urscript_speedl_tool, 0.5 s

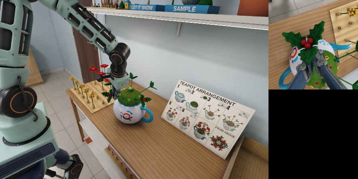R -89 408 572, -14 93 33, -61 -35 71, 2. Base. Camera 666, 2 53 84, 100 -4 0

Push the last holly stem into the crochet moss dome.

speedl(in_tool([0.001, -0.007, 0.004, 0.01, -0.02, 0.10]), a=5)
rq_move(255)
set_base([0.000, 0.000, 0.000])
